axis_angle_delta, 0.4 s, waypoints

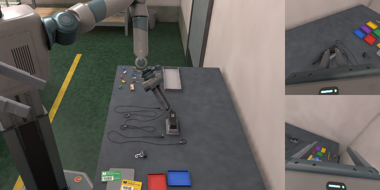R 554 -30 642, 54 71 -45, 83 -51 20, 128. L 308 626 136, 68 15 -72, 38 -91 17, 22. Camera 1092 -116 1013, -64 48 -60, 59 81 1

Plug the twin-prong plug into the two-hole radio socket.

right position: -0.1 0.0 0.0
left position: 0.8 1.2 -0.1; rotation: 0.27 -0.33 0.90 19.8; gripper: 0.0
